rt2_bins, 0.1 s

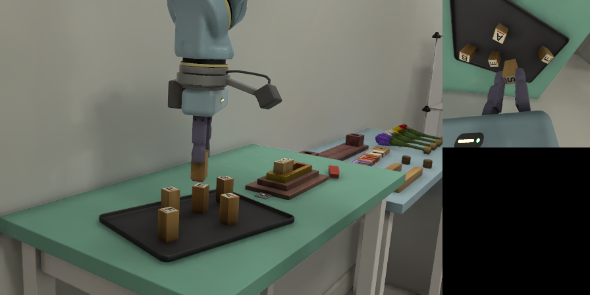R 557 72 108, 0 1 -100, -41 91 1, 18. Camera 159 601 268, 55 -80 -22, -82 -57 5

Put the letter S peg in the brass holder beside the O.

0 126 120 130 128 127 112 255
